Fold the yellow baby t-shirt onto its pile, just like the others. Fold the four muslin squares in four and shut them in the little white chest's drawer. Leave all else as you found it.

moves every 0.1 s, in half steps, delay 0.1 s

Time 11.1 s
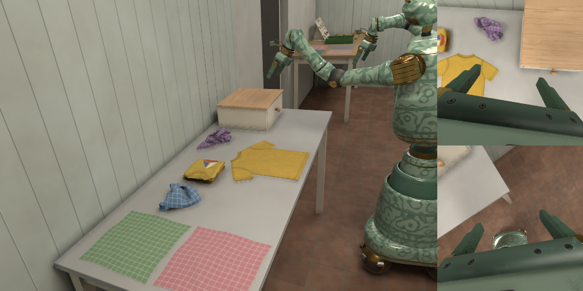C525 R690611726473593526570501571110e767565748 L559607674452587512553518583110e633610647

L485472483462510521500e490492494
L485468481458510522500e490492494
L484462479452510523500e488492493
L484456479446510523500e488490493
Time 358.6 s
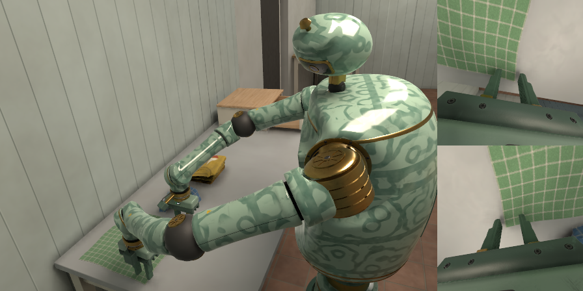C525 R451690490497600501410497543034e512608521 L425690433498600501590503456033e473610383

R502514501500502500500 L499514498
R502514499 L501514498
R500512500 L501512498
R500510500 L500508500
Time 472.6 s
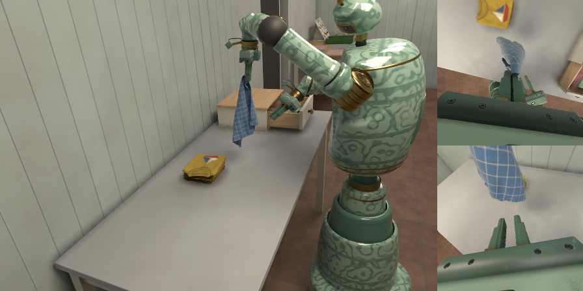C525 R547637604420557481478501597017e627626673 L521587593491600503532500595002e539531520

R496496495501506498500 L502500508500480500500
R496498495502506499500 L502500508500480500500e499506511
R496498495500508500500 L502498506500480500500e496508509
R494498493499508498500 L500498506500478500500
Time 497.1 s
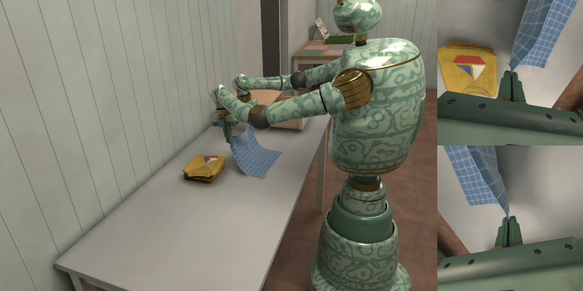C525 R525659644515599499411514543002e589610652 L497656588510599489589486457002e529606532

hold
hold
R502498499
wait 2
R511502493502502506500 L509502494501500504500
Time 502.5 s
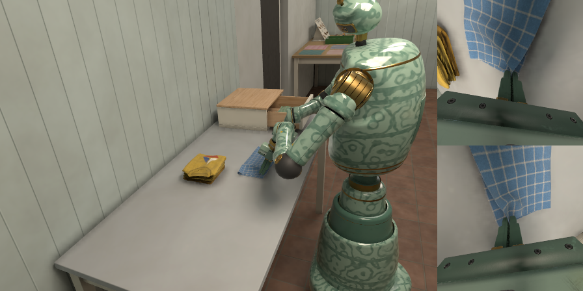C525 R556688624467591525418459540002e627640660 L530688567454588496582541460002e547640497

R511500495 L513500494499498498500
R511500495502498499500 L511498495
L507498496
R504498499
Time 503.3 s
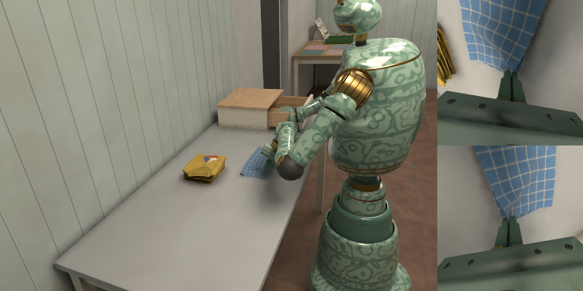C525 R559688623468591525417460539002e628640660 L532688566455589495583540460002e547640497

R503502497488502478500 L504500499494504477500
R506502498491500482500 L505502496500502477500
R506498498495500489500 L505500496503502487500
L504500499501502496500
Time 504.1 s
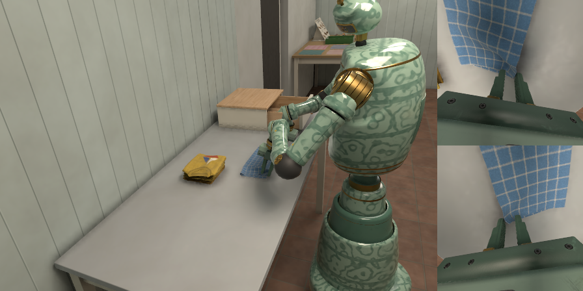C525 R561689622484597517413478543020e625639660 L534689564473596495587522457020e546638495

R515500496 L511500489505500495500
R515500496 L511500489
R517498493 L513500488503502497500
R519496493 L515498488506502498500
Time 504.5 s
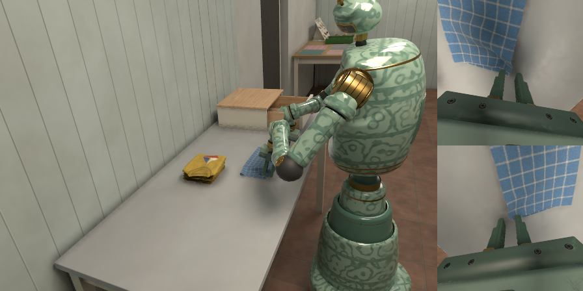C525 R564689621485597517412479543020e627639660 L536689562476597498588521457020e546638491

R525490491498500501500 L519490487508502498500
R528482490496498501500 L525482485507502496500
R521472492496498499500 L520470490
R511462495495500497503 L514462496501500496503
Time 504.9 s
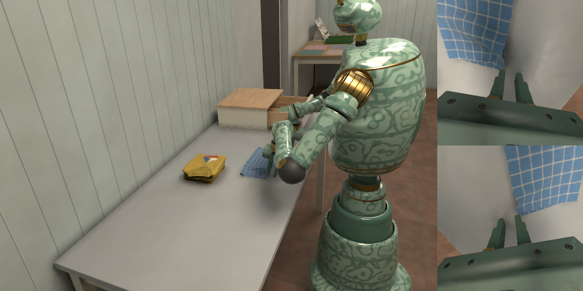C525 R569686619484598515412479543020e629639662 L541686559478598503588521457020e547637486

R505458495495500497500 L508460500500500494500
R505462495497500497500e487492506 L508462500498500494500
R505476496 L506476498
R503490497499500498500 L502490499
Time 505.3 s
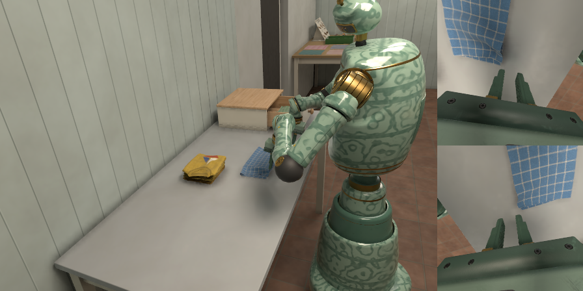C525 R570678618486598513412482543023e627637663 L542678559481598503588518457023e544635487

R500498500
hold
hold
hold
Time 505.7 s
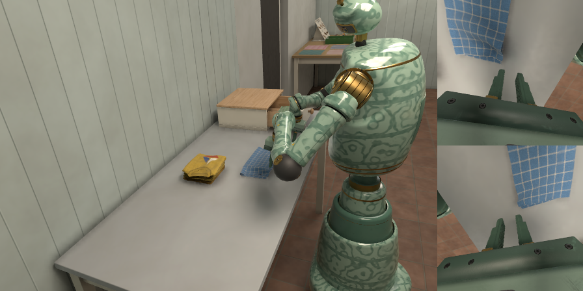C525 R570678618487598512412482543023e627637663 L542678559481598502588518457023e544634487

B500501497
B500505488
B500510474
B501514460
B502518449
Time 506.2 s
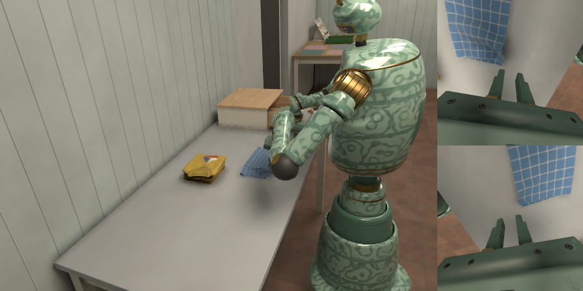C525 R573678619487598513415482549023e632637660 L541678563482598504585518451023e538634491

B502523439
B502526431
B502527425
B502528424
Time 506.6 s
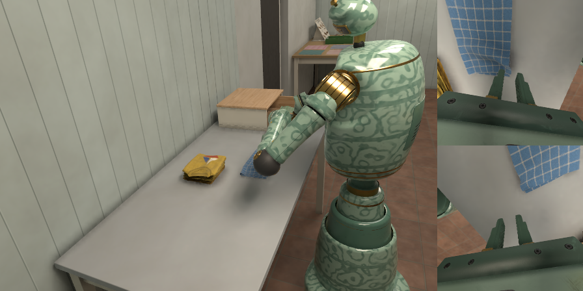C525 R580678622490598515424482563023e648637651 L539678571482598507576518437023e522634503

B503528423
B503527426
B502525431
B501523439
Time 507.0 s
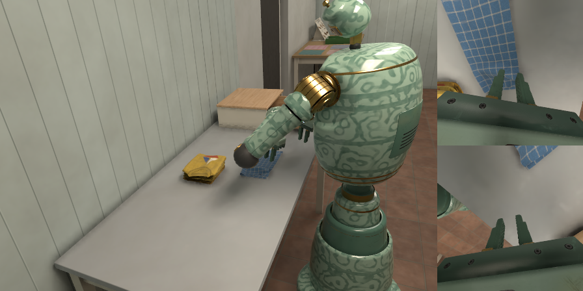C525 R591678623494598517442482579023e662637637 L539678584485598511558518421023e507634520

B501519449
B501515461
B501510473
B501504487
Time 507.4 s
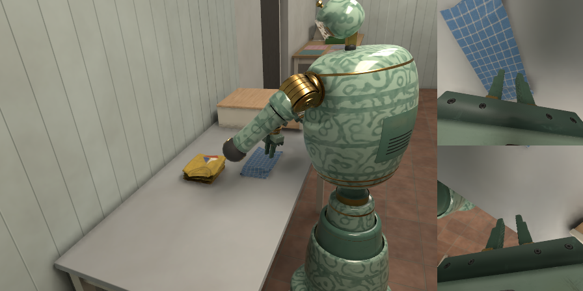C525 R597678623496598518451482585023e669637628 L540678590486598512549518415023e501634530

R502500499
hold
hold
hold
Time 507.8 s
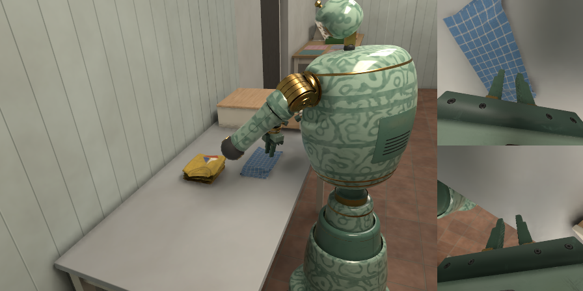C525 R598678623496598518452482586023e669637627 L541678591486598513548518414023e500634531

R487498499499508502500 L499496513498508499500
R475496499495516504500 L497494528495518497500
R466496499493522504500 L495492536495524495500
R463496500493524506503 L494494539495526495503
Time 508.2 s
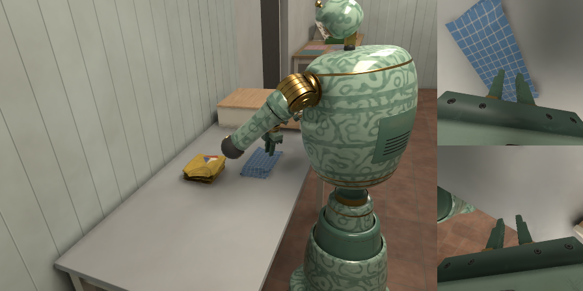C525 R593678623496599516461484591023e665637628 L540677596489599511539514409023e501633534

R458496499491528506500 L497494542493528496500
R454496498491530506500 L494494547493530496500
R452496499491532506500 L493494552492532494500
R449498497492532508504 L494496553492534494503
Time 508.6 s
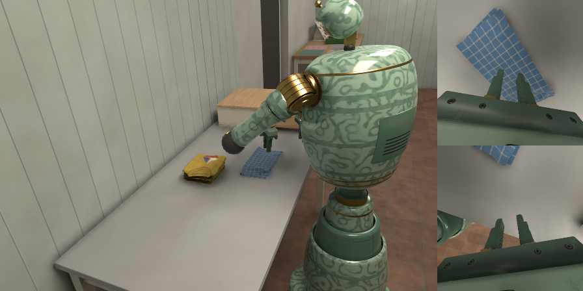C525 R585677623494599511479488597026e657637627 L539676604494600507521508403026e502632542

R449498497490534509500 L494498553492536494500
R448498498490534509500e460508484 L494498553492536494500
R448500500492534508500 L494500553492536494500
R450504499492532508504 L494504553492534494504
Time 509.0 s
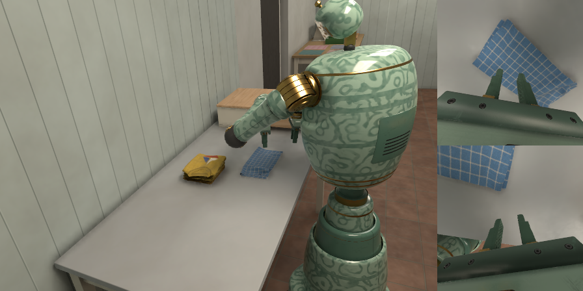C525 R574677623491599507505494600030e648639625 L538676615501600501496501400029e506630552

R452510499492532508500 L493510552495534495500
R452514499492530508500 L493516550495532495500
R456518497491528506500 L494522545495530495500
R460520498491526506503 L493522541495526495500
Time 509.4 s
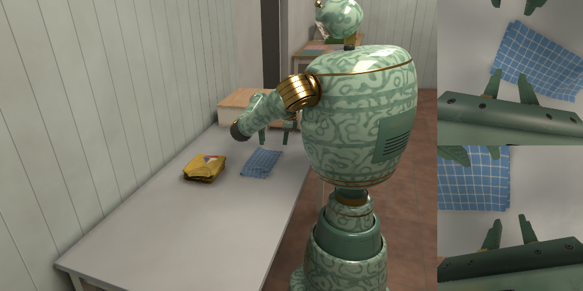C525 R564680623487599503527501596034e641640621 L537679626505600494472496404033e513628561

R465518499493524506500 L493522537495524497500
R469516500495520505500 L496520530495520497503
R481510499 L497512519498512499500
hold
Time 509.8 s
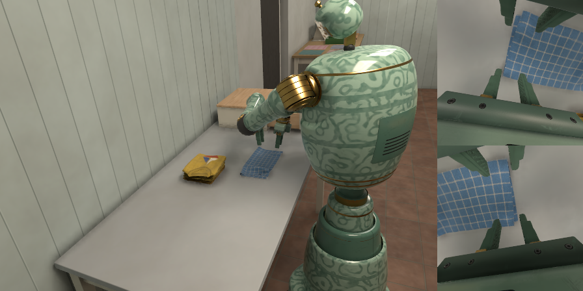C525 R556684623484599501543506590037e637640618 L536684634507599489456493410036e520626569

R502498499501500502500 L500500500502500501500
R502498499
hold
hold
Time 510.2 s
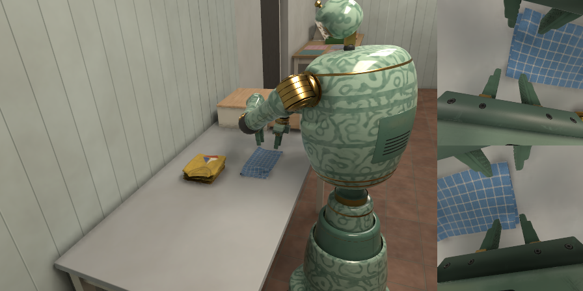C525 R556684623483599501543507590037e637640618 L536684634507599489456494410036e520626568

L499498498
R502500499 L499500498
R504508499499500498500 L499508498
R506516498499500496500 L499516498501500502500
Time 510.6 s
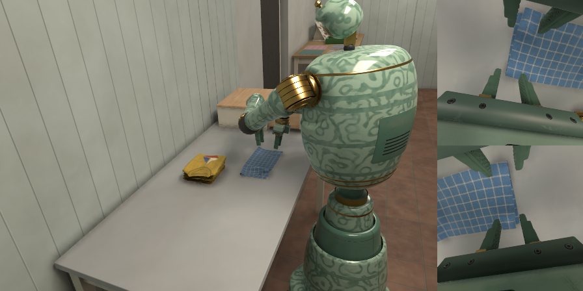C525 R557684623483599501543507590037e637640618 L535684633507599490456494410036e520626568

R505518496499500496500 L499520496
R505520496497500497500 L499522496501502502500
R505520496496500495500 L499520496
R506518498 L499518496501500502500
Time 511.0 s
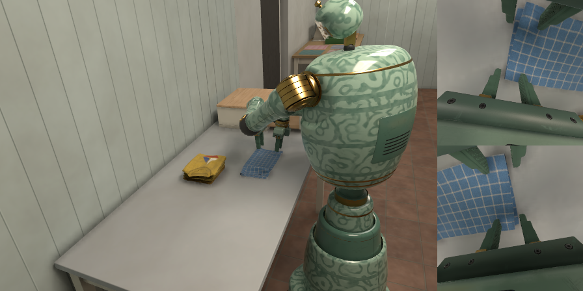C525 R558689622487599499543507590037e637641617 L535689633505599490455493411036e521628567

R504510499 L499512498
hold
hold
hold
hold
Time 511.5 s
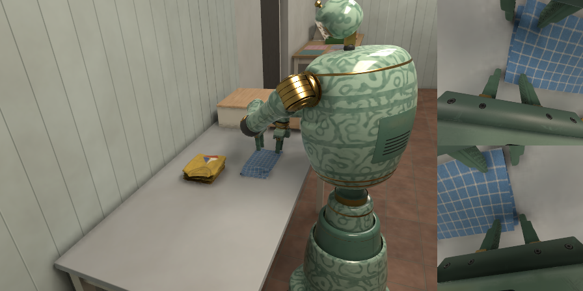C525 R558690622487599499543507590037e637641617 L535691633505599490456493411036e521628567

hold
hold
L501498498
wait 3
R500502500 L500502500
R500504500 L500504500
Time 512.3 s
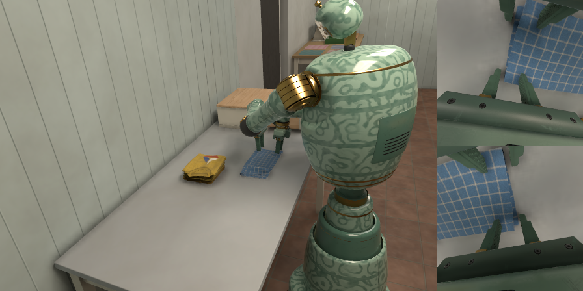C525 R558690622487599499543507590037e637641617 L535691632505599490456493411036e521628567

R499504498 L501504498
R499504498 L501506498
R499506498 L500506500
R500506500 L500506500
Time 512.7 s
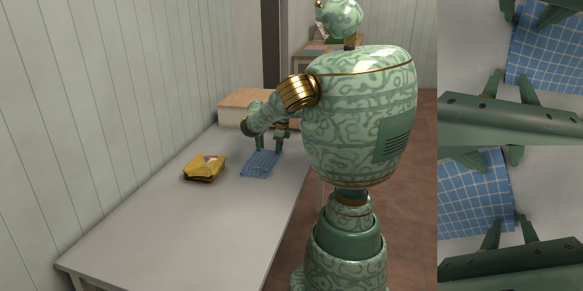C525 R558691622487599499543507590037e637641617 L535692632505599490456493411036e522629567

R500506500 L502504499
L501506498
hold
R500504500 L501508498
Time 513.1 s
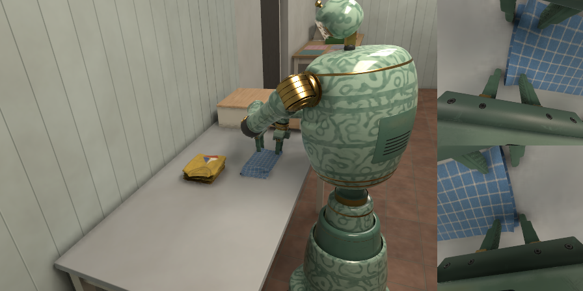C525 R558691622488599499543506590037e637641617 L535692632505599491456494410036e522629567

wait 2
L501506498
hold
R499504498498500499495 L501504496498500501495
R499504496 L498504494
R498504492498500501490 L498504492498502499494
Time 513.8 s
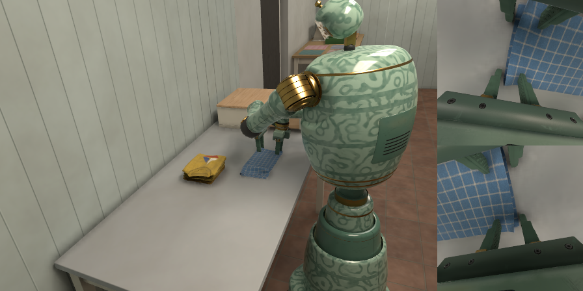C525 R558691622489599499543506590032e636641617 L535692632504599491456494410031e521629566

R495504489 L497504490
R495504489498500501495 L497504490498500501495
R495502489 L495504491496500501500
R498502492497500503495 L496504493496500501495
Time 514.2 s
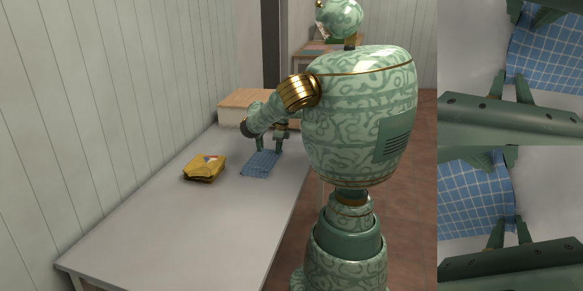C525 R557691621488599498543507590022e636641616 L535692631505599490455493411023e521629566

R498504492 L496506493496500501500
R498504494496500501495 L498506492496500501496
R496504493496498501500 L495504491494500502500
R496504495498498501494 L496504493496500501493
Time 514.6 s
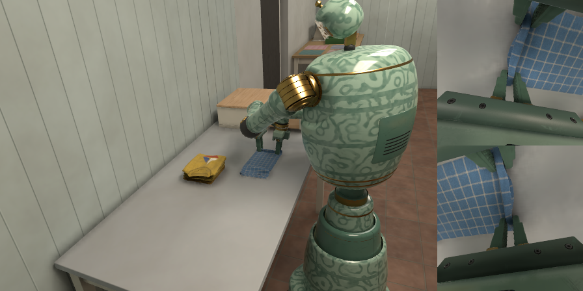C525 R557691620487599496543510590013e636642616 L535692630504599488455491411014e521629566

R498504494498500501494 L496506493498500501493
R499504498500500500495 L498506494498500501494
R499504498500500500495 L499504496498500501494
L499506496498500501495
